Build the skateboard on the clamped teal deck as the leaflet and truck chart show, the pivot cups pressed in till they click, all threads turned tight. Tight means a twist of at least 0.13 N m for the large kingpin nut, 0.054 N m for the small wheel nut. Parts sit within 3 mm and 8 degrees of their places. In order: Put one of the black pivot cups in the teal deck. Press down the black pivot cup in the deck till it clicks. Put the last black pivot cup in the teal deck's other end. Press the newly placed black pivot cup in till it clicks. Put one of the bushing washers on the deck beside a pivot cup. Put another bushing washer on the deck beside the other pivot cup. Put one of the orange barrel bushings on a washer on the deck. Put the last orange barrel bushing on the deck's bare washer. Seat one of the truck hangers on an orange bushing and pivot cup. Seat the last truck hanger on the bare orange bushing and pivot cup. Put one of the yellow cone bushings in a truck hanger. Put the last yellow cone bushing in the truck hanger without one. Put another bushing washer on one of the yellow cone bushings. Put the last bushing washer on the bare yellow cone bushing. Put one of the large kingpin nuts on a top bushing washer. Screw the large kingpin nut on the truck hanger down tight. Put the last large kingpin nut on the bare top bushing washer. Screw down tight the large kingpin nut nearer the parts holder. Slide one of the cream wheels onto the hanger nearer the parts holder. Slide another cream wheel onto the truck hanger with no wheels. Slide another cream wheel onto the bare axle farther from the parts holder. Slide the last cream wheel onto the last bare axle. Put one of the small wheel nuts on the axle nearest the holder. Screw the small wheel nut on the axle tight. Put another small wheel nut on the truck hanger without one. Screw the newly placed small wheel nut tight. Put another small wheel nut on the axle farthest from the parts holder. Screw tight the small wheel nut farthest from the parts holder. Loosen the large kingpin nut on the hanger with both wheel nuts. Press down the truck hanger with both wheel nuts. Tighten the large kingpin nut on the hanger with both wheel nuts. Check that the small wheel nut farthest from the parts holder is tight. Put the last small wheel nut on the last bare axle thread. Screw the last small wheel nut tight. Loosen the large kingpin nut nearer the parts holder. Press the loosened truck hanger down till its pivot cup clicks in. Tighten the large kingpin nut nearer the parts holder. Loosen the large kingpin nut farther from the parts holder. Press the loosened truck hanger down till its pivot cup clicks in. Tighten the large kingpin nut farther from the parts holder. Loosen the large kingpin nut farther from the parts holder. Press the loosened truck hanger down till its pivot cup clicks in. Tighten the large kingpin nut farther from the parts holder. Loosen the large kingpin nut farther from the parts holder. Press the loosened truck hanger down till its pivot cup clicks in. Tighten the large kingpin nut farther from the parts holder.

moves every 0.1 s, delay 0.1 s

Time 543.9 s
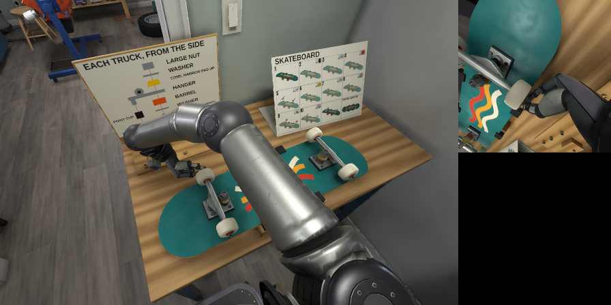C551 R480632338597524506476597489003t513528605i513548606m506538553r492536546e500561313 E475552

R500497499497500507500t500499500i500501500
R501497499494500514500t500497500i499502500
R502495500487500529500t500496500i500503500e549485518
R504493501479500546500t500495500i500503499e577486524
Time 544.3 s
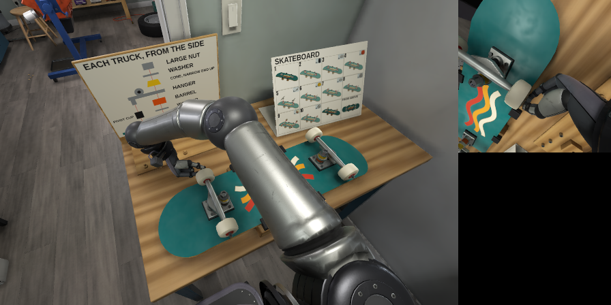C551 R479632338595531505470594487005t513527604i513551606m506538553r492536546e503559315 E475552

R505491502474500558500t500493500i500508499m500499504r500499504e599497523
R507491503472500564500t500496500e603513516
R508492503472501565500t500498500i499505500m500499507r500499504e596533508
R508495503472501565500m500499506r500499505e584548499
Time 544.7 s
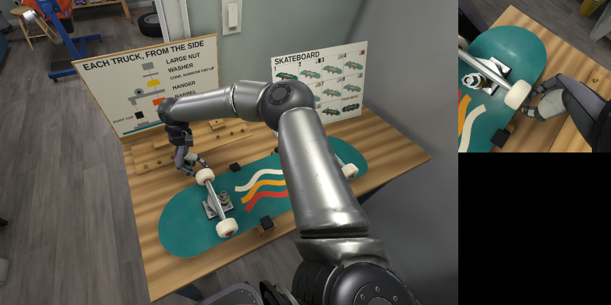C551 R479632338563577490425557465014t512520605i513557605m506537555r492535549e530558322 E475552

R509497504472501565500m500500505
R510500505472501565500m500500502r500499504
R510502505472501565500i500499500m500501502
R509504505473502562500
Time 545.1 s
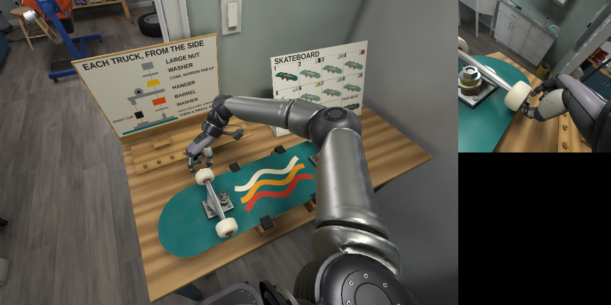C551 R480631338498592460411480459015t512520604i512559605m506536561r492534554e553574322 E475552

R506504503481502545500
R503503501489502526500
R500501499496501510500
hold
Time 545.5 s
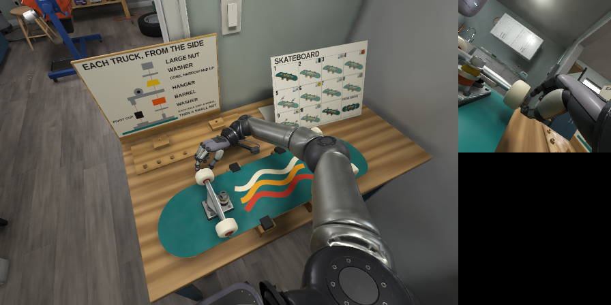C551 R481631339452565441437427472015t512520605i512558605m506537562r492534555e554590319 E475552

hold
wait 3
R499500498
R498500498
hold
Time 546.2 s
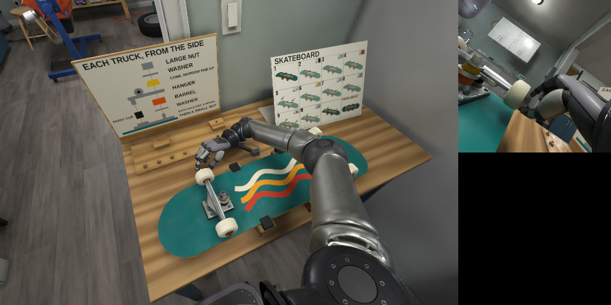C551 R481631339450563440439426473015t512520605i512558605m506537562r492534555e553591319 E475552

hold
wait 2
R500499499500500499500t500505500i500495500
R501499499501500499500
R501499499501500498500t500505500i500495500
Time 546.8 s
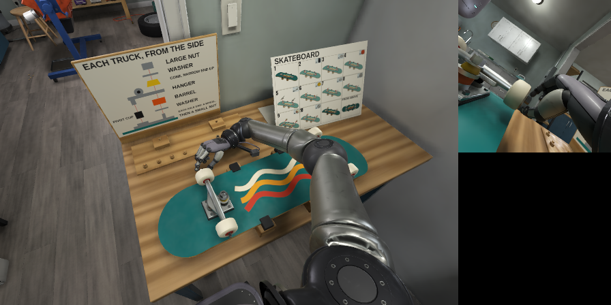C551 R480631339450563440439426473014t512521605i512557605m506537562r492534555e553591319 E475552

R500499498501500498500t500504500i501495500
R499499498501500498500t500504500i501495500
R499499499501500498500t500504500i501495500
R499499499501500498500t500501500i500495500
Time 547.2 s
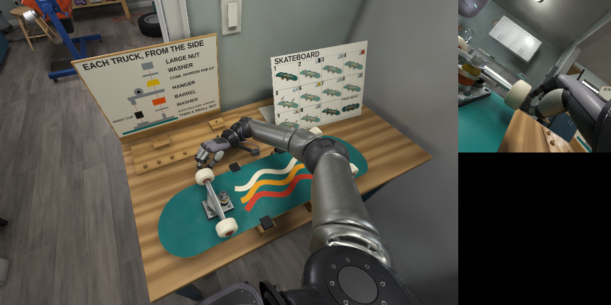C551 R481631338451564441437427472005t513526605i513551605m506537562r492534555e554590319 E475552

R499499499502500496500t500502499i500497499
R498498498506500487500t501507498i501494498m500500499r500500499
R497497498510500477500t501512496i502490496m500500497r500500497
R496496498515500467500t501512496i502489496e507467504
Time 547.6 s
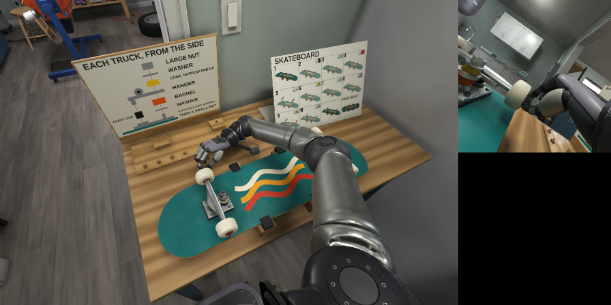C551 R481631338455568442434431470004t513527604i513549606m506537562r492534555e554588319 E475552

R495496497517500462500i502488496m500500497e501463505
R494497497519500459500m500500497r500500498e493461506
R494497497519500458500r500500498
R494498496519500457500t501511497m500500497r500500498
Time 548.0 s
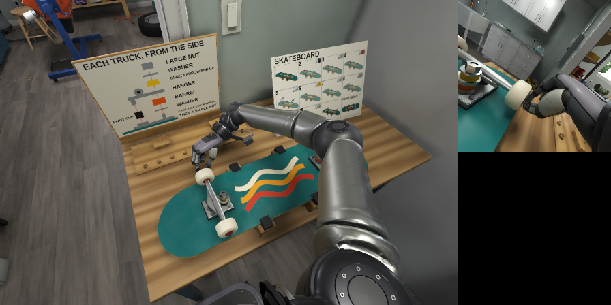C551 R480631338488589457413469461002t513528604i514549606m506537559r492534552e555577321 E475552

R494499496519500457500
R494500497520500457500m500500497r500500498
R494501497520500457500
R494502497520500458500e441473497
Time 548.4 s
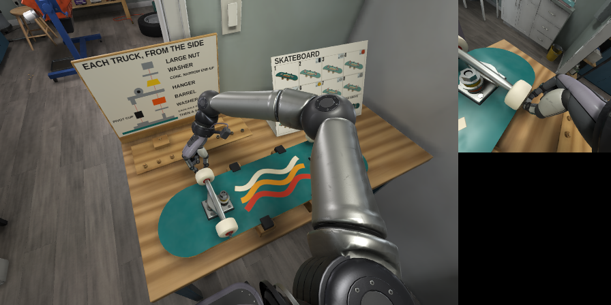C551 R480631338533591477411522459003t513528604i514549606m506537556r492534550e544563323 E475552

R495502497519501458500m500500498r500501499e435482494
R495503497519500458500e431492490
R495504497519500457500e429500484
R496505498519500457500m500501499r500501499e429511480
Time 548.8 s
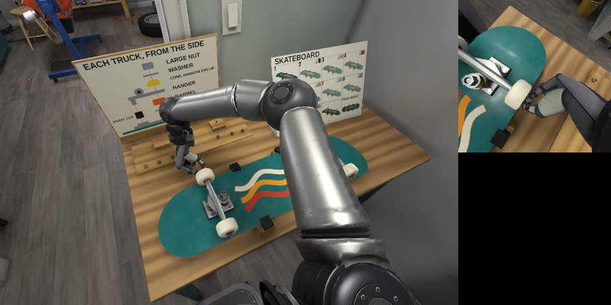C551 R480632338573568495434569470002t513528604i514549606m506537553r492534548e524556321 E475552

R497505498519500460500e435519478
R498503498513500472500
R498501498508499485500
hold
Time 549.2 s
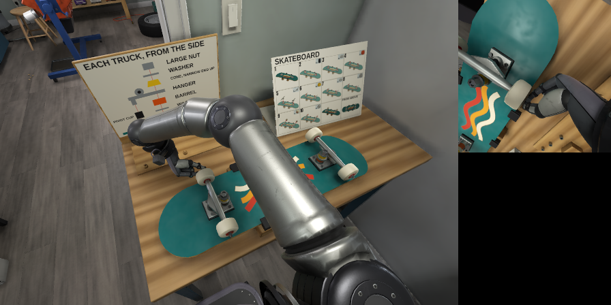C551 R480632338596529505472595487003t513528604i514549606m506538552r492535547e503561315 E475552

hold
hold
R499499499499500501500t501509498i501491497r500501499
R499498499498500503500t500503499i500497499r500501500
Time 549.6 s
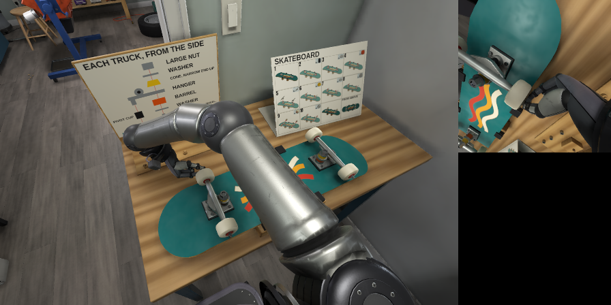C551 R479632338597524506476597490003t513528604i514549606m506538552r492535547e500562314 E475552

R499497499497500507500t500499500i500501500r500499500
R500497500494500514500t500498500i500502500r500499501
R501495500487500529500t500497500i500503500
R503493501479500546500t500496500i500504500e575484523
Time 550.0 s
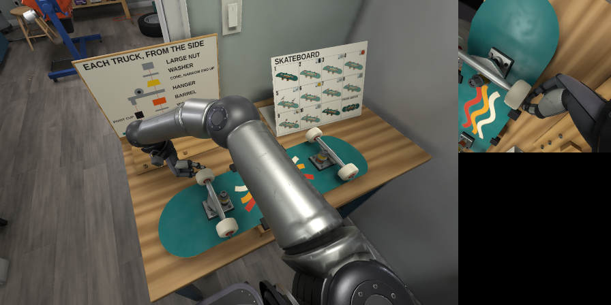C551 R479632338594534505467593485006t513526605i514551606m506538552r492535548e503560315 E475552

R505491501474500558500t500493500i500508500m500499504r500499503e597495523
R507491502473501563500i499506500m500498506r500499505e605515517
R508492503472501564500t500497500m499499507
R509495504472501564500t500500499m499499506r500500505
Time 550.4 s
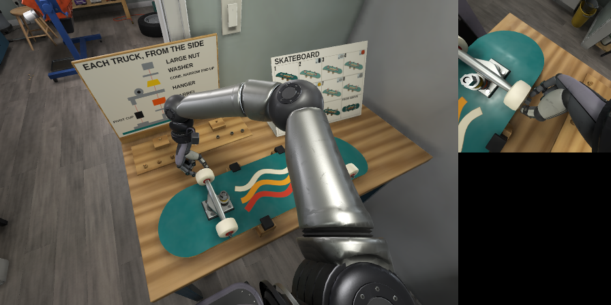C551 R479631338556582487421548463015t513520605i513558606m506537557r492534551e529557322 E475552

R509497504472501565500t500501500
R510500505472501565500m500500502
R510502505472501565500m500501502
R509504505474502562500
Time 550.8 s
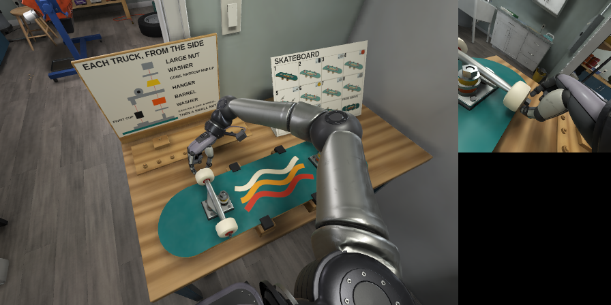C551 R480631338490590457413471460015t513520605i513558606m505536561r492534555e553573322 E475552

R506504503481502545500
hold
R501501499496501510500
hold
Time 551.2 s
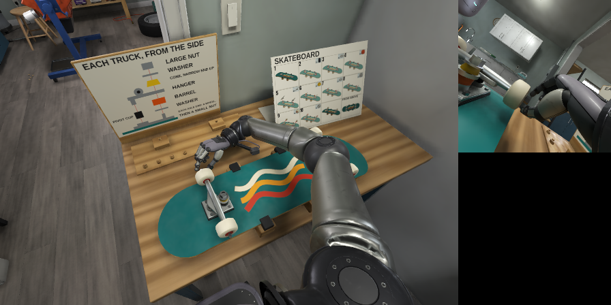C551 R481631339452565441437428472015t513520605i513558606m505537562r492534555e554589319 E475552

hold
hold
R499499498500500499500t499506500i500493500
hold
R499499498501499498500t500506500i501493500
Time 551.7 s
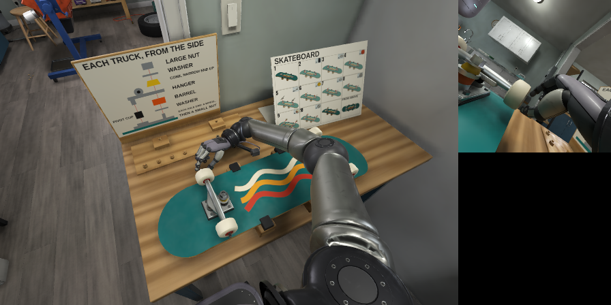C551 R481631339450564441438426473014t513521605i513558606m505537562r492534555e553590319 E475552

R500500498501500498500t500506500i501492500
R500499499501500498500t500505500i501493500
R500499499501500498500t500500499i500492499
R499499499501500498500t501504499i501494498
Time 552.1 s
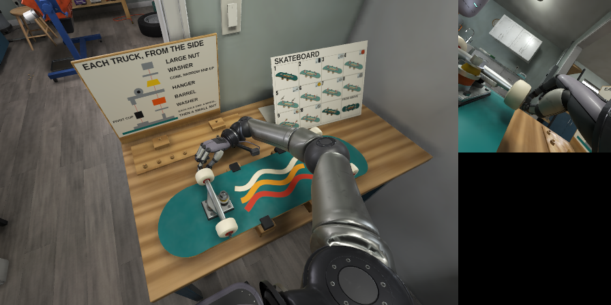C551 R481631339452565441437428472004t512527605i513550607m505537563r492534555e554590319 E475552

R499499498502500496500t501509497i501490496m500500498r500500499
R499499498506500487500t501514496i502487495m500500497r500500497
R498498498510500477500t501514496e507478503
R496497497515500467500m500500497
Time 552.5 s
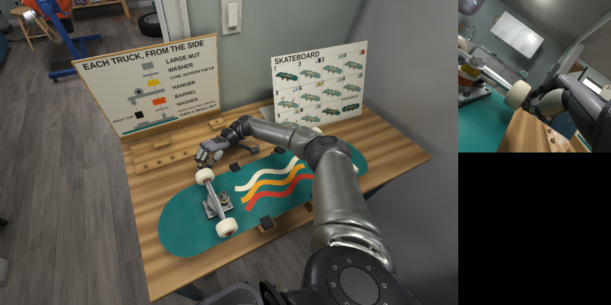C551 R481631338456569443433432470003t512527605i513548606m505537561r492534554e555588319 E475552

R495497497517500461500i502486495m500500497r500500498
R494497497519500459500r500500498
R494498497519500458500t502512496m500500497r500500498
R494499496519500458500e474461506
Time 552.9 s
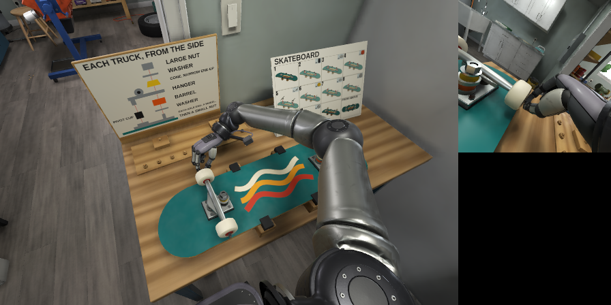C551 R480631338489590457413470461002t512528605i513549606m505537558r492534551e555576321 E475552

R493499496519500458500m500500498r500500498e464462505
R494500496519500458500m500500498e454465504
R494501497519500457500e446469501
R494502497520501457500m500500498r500501498
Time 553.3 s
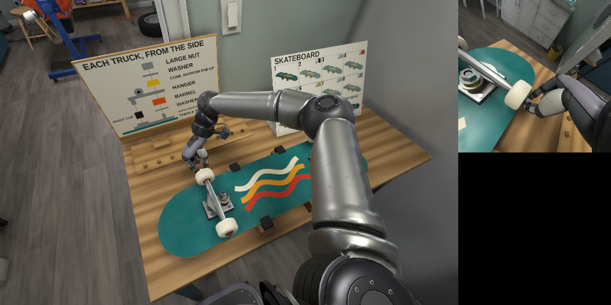C551 R480631338533591477411522459003t512528605i513548606m505537555r492534549e544563323 E475552

R495503497520500458500
R495503497520500458500
R496504497519500458500
R496505498519500458500
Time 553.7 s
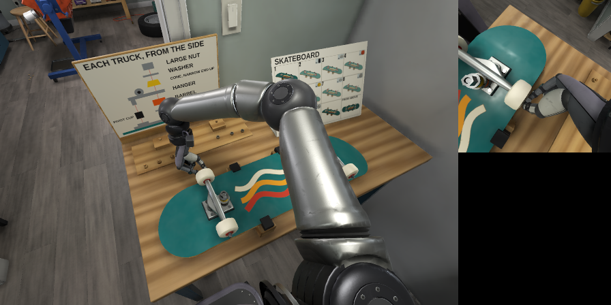C551 R480632338573568495434569470003t513528605i513548606m505537554r492535547e523556321 E475552

R497505498518500460500
R497503498513500472500
R498501498507500485500
hold
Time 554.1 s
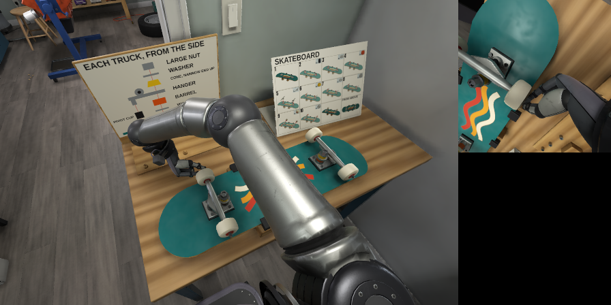C551 R480632338596529505472595487003t513528605i513548606m505537554r492535547e502560314 E475552

hold
hold
R499499499500499501500t500509497i502490496r500501500
R499498499499499503500t500503499i501497499
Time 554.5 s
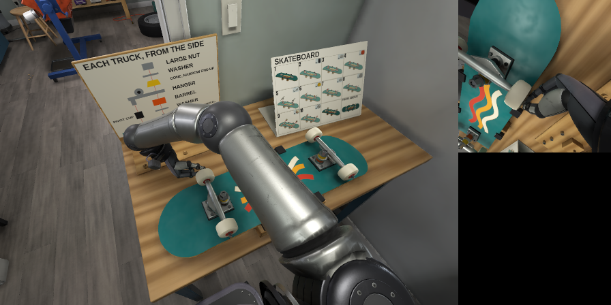C551 R479632338597525505476597489003t513528605i513548606m505537554r492535547e500561313 E475552

R499497499497500507500t500499500i500501500r500499500e512496506
R499496499494500514500t500498500i499502500r500499500
R501495500487500529500t500497500i499503500
R503493501480500545500t500496500i499504500
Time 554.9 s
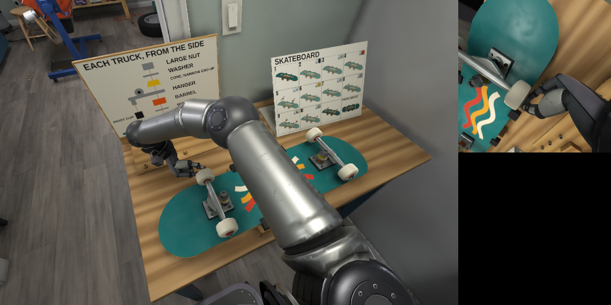C551 R479632338594534505467593485006t513525605i513550606m505537554r492535547e503560315 E475552

R506492502475500556500t500492500i499510499m500500502r500499504e595496523
R507491502473501562500i500507499m500499506
R508492503473501563500t500497500r500498505
R508494504473501564500t500501500m500500503r500500505
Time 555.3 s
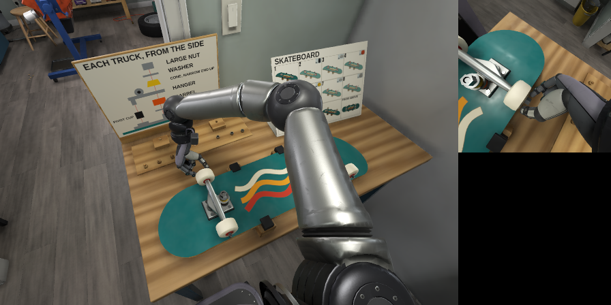C551 R479631338557581487421549463016t512518605i513558605m505537557r492534550e529557322 E475552

R509497504473501563500m500500502
R509500504472501563500m500500502
R510502504472501563500m500500502
R509504505474501561500m500500502r500500501e507566489
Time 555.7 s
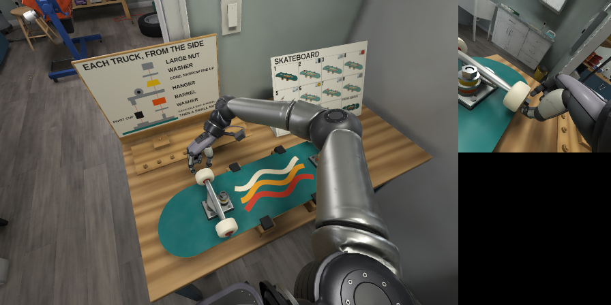C551 R479631338493590458412474460015t513520605i513559605m505536560r492534555e552572322 E475552

R506504504482502545500m500500502
R503503501490502525500
R501501499
hold
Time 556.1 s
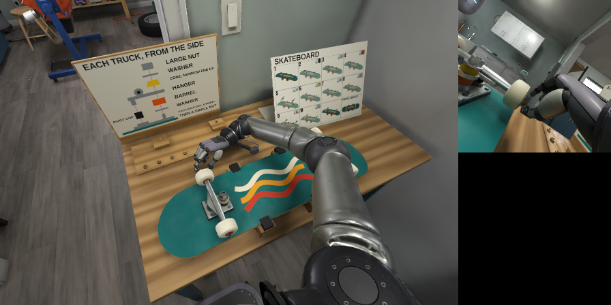C551 R480631339454567442435430471015t513520605i513559605m505536562r492534555e554589319 E475552

hold
hold
R500500498t500506500i500496500
R500500498500500499500
R500500498501500498500t500506500i500496500
